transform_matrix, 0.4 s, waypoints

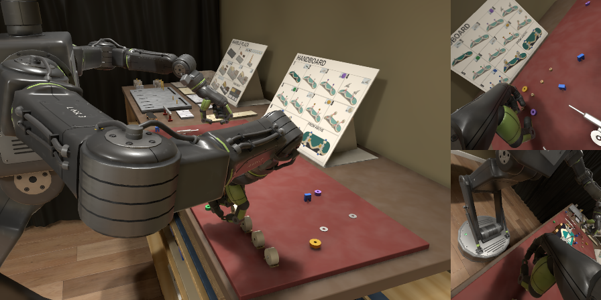R 343 -264 38, -1 0 -100, -39 92 0, 3, tips 18 33 107, 19 58 108, 6 44 67, -10 40 59, -21 40 54. L 509 294 51, -1 0 -100, -92 38 1, 12, tips 17 -28 106, 17 -67 107, 6 -43 75, -10 -40 66, -21 -39 60. Base. Camera 136 -851 425, 31 88 -36, 94 -34 -1
right matrix: -0.919 -0.395 -0.012 0.343 -0.395 0.919 -0.003 -0.264 0.012 0.002 -1.000 0.038; gripper: 0.003; thumb: 0.018 0.033 0.107; index: 0.019 0.058 0.108; middle: 0.006 0.044 0.067; ring: -0.010 0.040 0.059; little: -0.021 0.040 0.054
left matrix: -0.384 -0.923 -0.009 0.509 -0.923 0.384 0.000 0.294 0.003 0.009 -1.000 0.051; gripper: 0.012; thumb: 0.017 -0.028 0.106; index: 0.017 -0.067 0.107; middle: 0.006 -0.043 0.075; ring: -0.010 -0.040 0.066; little: -0.021 -0.039 0.060
base: 0.000 0.000 0.000

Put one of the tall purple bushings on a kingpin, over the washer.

right matrix: -0.995 0.102 -0.006 0.358 0.102 0.995 0.002 -0.198 0.006 0.002 -1.000 0.058; gripper: 0.000; thumb: 0.018 0.036 0.105; index: 0.019 0.054 0.105; middle: 0.006 0.045 0.065; little: -0.021 0.041 0.053
left matrix: -0.388 -0.922 -0.002 0.513 -0.922 0.388 -0.002 0.293 0.003 0.001 -1.000 0.032; index: 0.017 -0.067 0.108; ring: -0.010 -0.041 0.066
